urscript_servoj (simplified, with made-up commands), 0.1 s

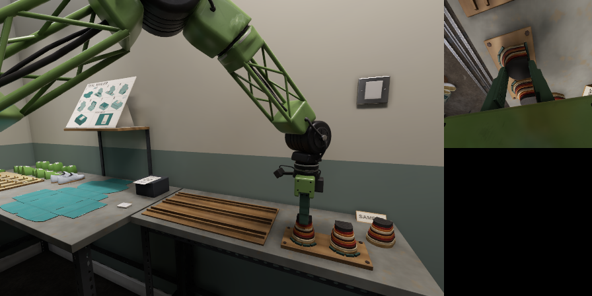R joints 12 49 85 0 46 -129, 956 -190 66, 0 0 -100, 89 46 0, 39. Torso joints 592. Base. Camera 448 -489 357, 58 80 -14, 81 -59 -2
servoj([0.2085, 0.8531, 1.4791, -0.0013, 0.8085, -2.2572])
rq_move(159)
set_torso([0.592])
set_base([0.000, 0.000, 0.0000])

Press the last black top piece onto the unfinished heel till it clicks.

servoj([0.2086, 0.8581, 1.4800, -0.0013, 0.8027, -2.2574])
rq_move(186)
set_base([0.000, 0.000, 0.0003])
